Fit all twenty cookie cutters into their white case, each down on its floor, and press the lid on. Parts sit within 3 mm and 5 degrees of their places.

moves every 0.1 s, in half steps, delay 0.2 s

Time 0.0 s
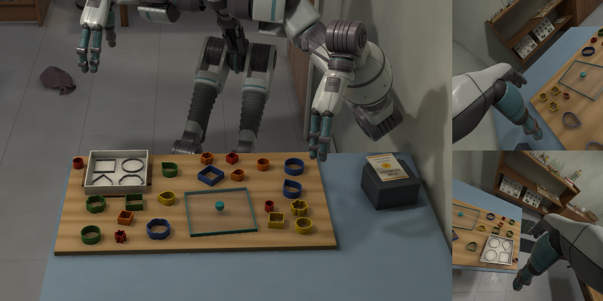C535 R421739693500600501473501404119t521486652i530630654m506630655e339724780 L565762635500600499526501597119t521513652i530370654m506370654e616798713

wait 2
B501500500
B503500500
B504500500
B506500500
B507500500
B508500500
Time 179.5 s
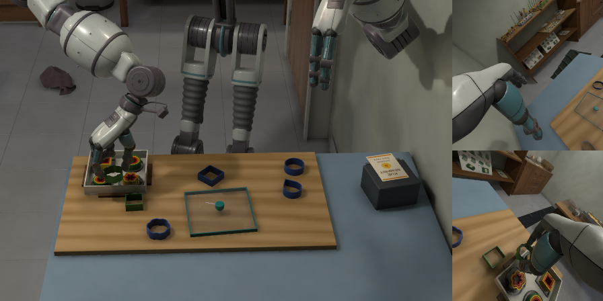C535 R431799648499600501415499448029t522524653i522592655m509555581e371700727 L558698611499600499526501597119t521513652i530370654m506370654e613723701

R526502533502470499500
R518508523502480499500
R513522513502488499500
R507532508502492499500
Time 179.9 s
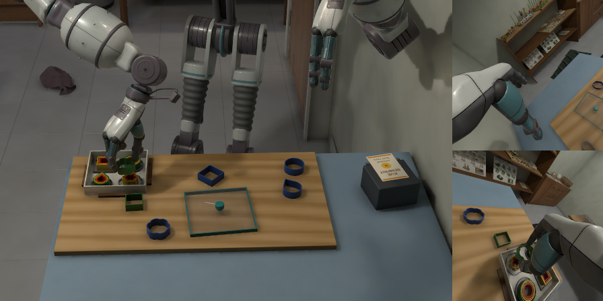C535 R438799656499600500431499427029t522524653i522592655m509555581e366698730 L558698611499600499526501597119t521513652i530370654m506370654e613723701

R503534503
R500524500
R500512500
R500502500
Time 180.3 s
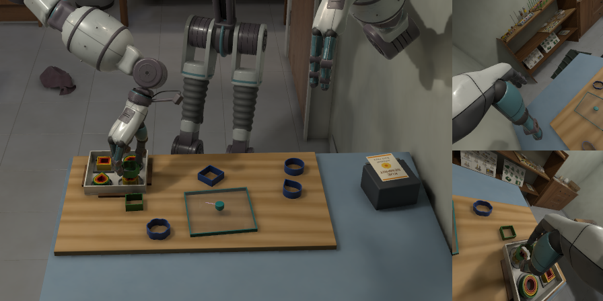C535 R439804658499600501437500423029t522524653i522592655m509555581e367700730 L558698610499600499526501597119t521513652i530370654m506370654e613723701

hold
hold
R500502500497500499500
R498502501496500499500
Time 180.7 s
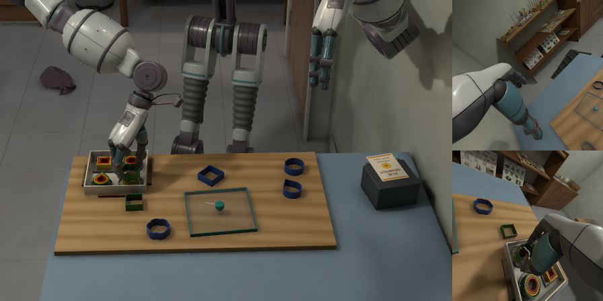C535 R439806658499600501436500423029t522524653i522592655m509555581e367701730 L558698611499600499526501597119t521513652i530370654m506370654e613723701

R499504503496500499500
R501504502
R501506502
R500508500
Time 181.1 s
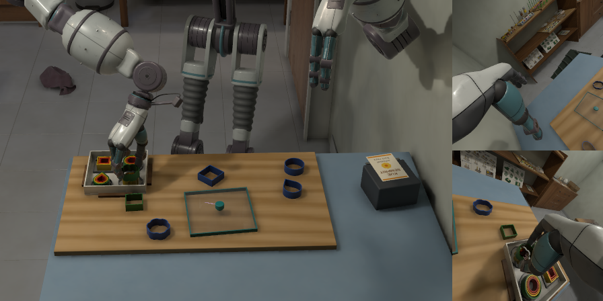C535 R439806658499600499436499423029t522524653i522592655m509555581e366702731 L558698611499600499526501597119t521513652i530370654m506370654e613723701

R499510498
R499510498
R499510498
R500510500
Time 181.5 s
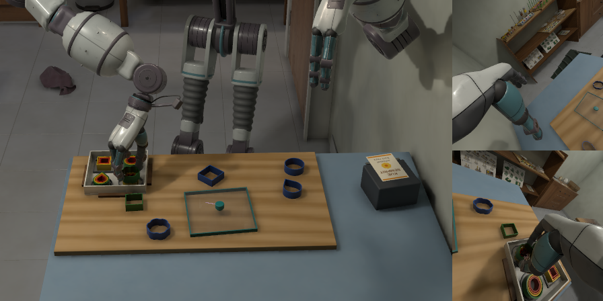C535 R439808658499600499436499423029t522524653i522592655m509555581e367703731 L558698611499600499526501597119t521513652i530370654m506370654e613723701

R500510500
R500510500
R499510498e505500496
R500510500
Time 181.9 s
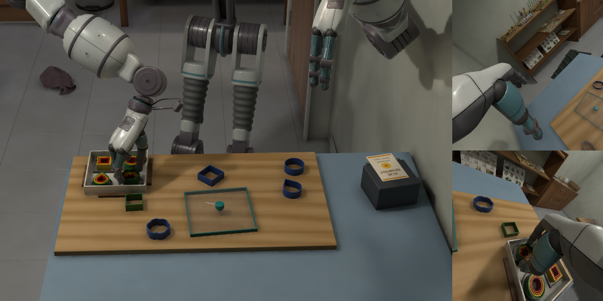C535 R439810658499600499436499423029t522524653i522592655m509555581e367704731 L558698611499600499526501597119t521513652i530370654m506370654e613723701

R500506500
hold
hold
hold
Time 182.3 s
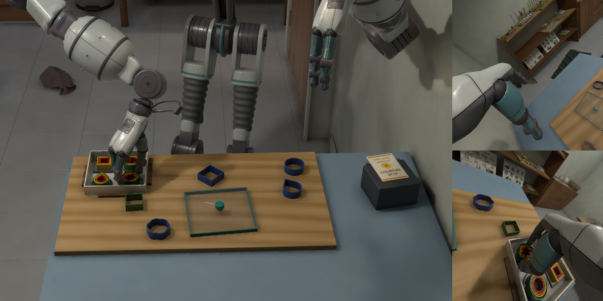C535 R439812658499600499436499423029t522524653i522592655m509555581e368704730 L558698611499600499526501597119t521513652i530370654m506370654e613723701

Rt500502500i500497500
Rt499500500i500499500
Rt500499500i500501500
hold
Rt501499500i500501500
Rt500499500i500501500
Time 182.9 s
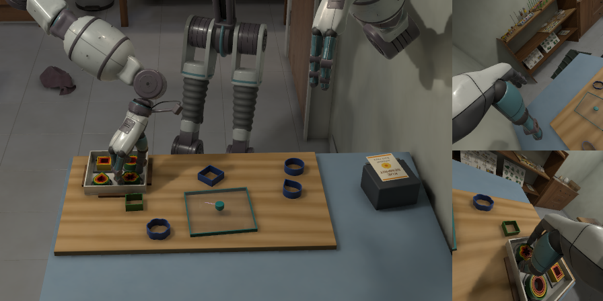C535 R439812658499600499436499423031t521523653i521594655m509555581e368704730 L558698611499600499526501597119t521513652i530370654m506370654e613723701

Rt500497500i500503500
Rt500498500
Rt500498500m500499505
Rm500500507
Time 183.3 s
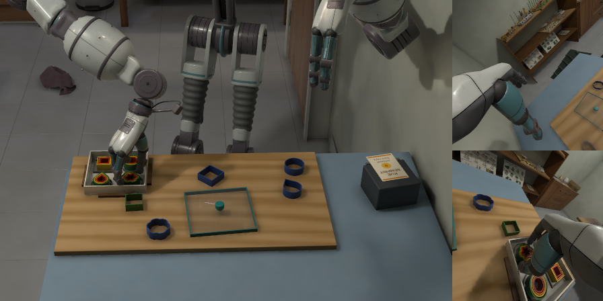C535 R439812658499600499436499423034t522521653i521596655m509555581e368704730 L558698611499600499526501597119t521513652i530370654m506370654e613723701

Rm500500508
Rm500500507
Rt500499500
hold
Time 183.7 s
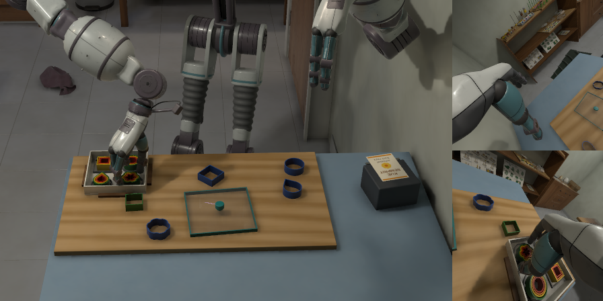C535 R439812658499600499436499423035t522520653i521597655m509555589e368704730 L558698611499600499526501597119t521513652i530370654m506370654e613723701

Rm500500501
R500490500
R500472500
R501456497500502500500
R501452496500504500500
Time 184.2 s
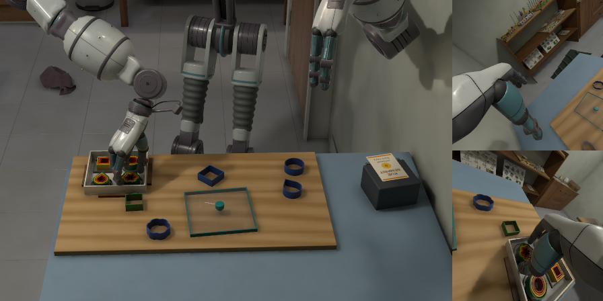C535 R439811658499600499436499423036t522519653i521597655m509554593e368704730 L558698611499600499526501597119t521513652i530370654m506370654e613723701

R502458493500510500500
R503464484500516500500
R506474473500524500500
R507486466502532499500
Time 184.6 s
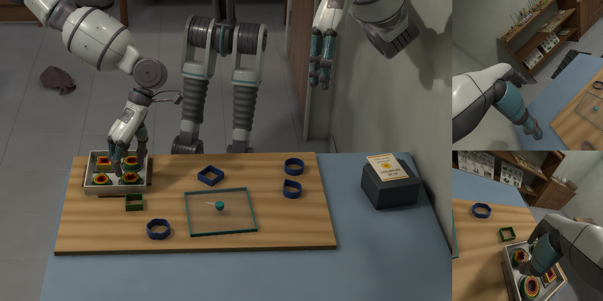C535 R439802657500600498434498425036t522519653i521597655m509554593e367700730 L558698611499600499526501597119t521513652i530370654m506370654e613723701

R509498463502536499500
R507500459502538499500
R508500461501538502500
R508500461501538502500
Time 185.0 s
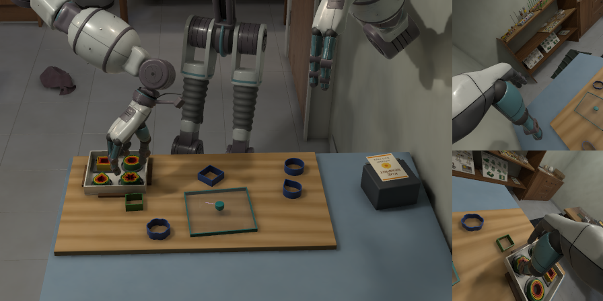C535 R441799651500600499420499441036t522519653i521597655m509554593e373701725 L558698611500600499526501597119t521513652i530370654m506370654e613723701

R510500461501538502500
R507500459500538500500
R509500465500534500500
R506500473500528500500
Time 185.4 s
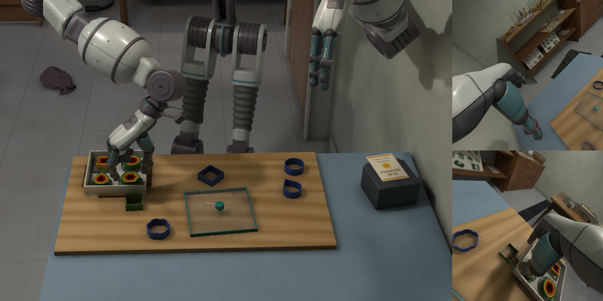C535 R442799643500600500406500465036t522519653i521597655m509554593e384705719 L558698611500600499526501597119t521513652i530370654m506370654e613723701

R506508479500520500500
R501526485501514502500
R502542493501508502500
R501546496
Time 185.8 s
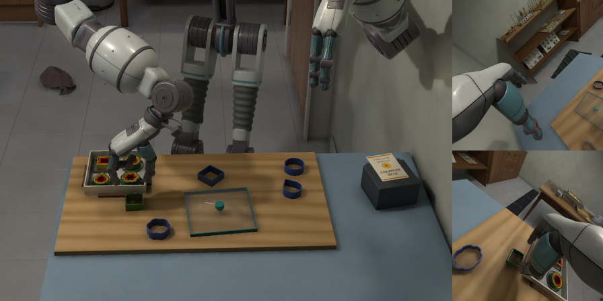C535 R444799636500600500401500485036t522519653i521597655m509554593e392708715 L558698610500600499526501597119t521513652i530370654m506370654e613723701

R499534498
R500516500
hold
R500500500
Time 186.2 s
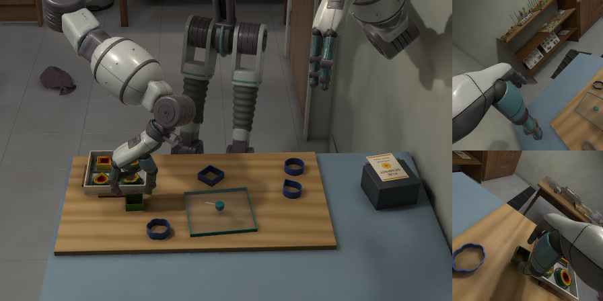C535 R444807635499600501401499489036t522519653i521597655m509554593e397713714 L558698610499600499526501597119t521513652i530370654m506370654e613723701

hold
R500508500
R500516500499502498500
R500524500
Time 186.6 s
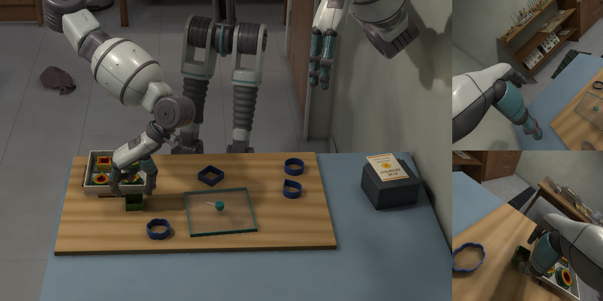C535 R444808635499600500401499489036t522519653i521597655m509554593e397713714 L558698611499600499526501597119t521513652i530370654m506370654e613723701

R500524500
R500518500
hold
hold
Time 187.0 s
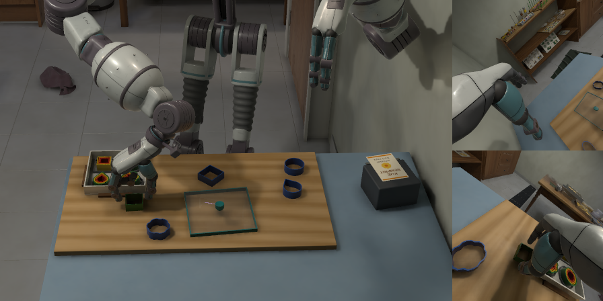C535 R444812635500600500401500490036t522519653i521597655m509554593e398715714 L558698611499600499526501597119t521513652i530370654m506370654e613723701

hold
Rt500503500i500496500
Rt500507500i501493500
Rt500505500i501495500
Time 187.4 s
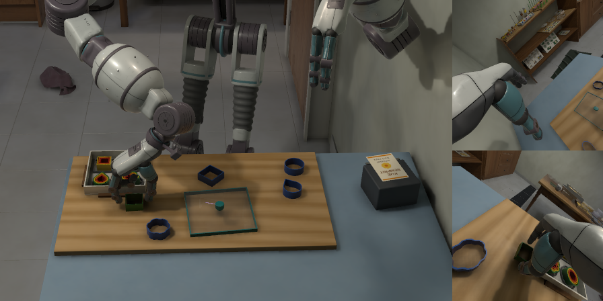C535 R444813635500600500401500490036t522519653i521597655m509554593e398716715 L558698611499600499526501597119t521513652i530370654m506370654e613723701

Rt500504500i501495500
Rt500503500i500495500
Rt500503500
Rt499500500i500499500
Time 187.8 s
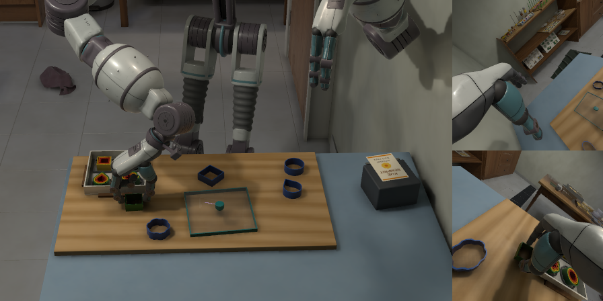C535 R444813635500600500401500490026t522525653i523590655m509554593e398716715 L558698611499600499526501597119t521513652i530370654m506370654e613723701

Rt500504499i500496499m500500498
Rt500505499i500494499m500499496
Rt501507499i501493499
Ri501494499m500500496
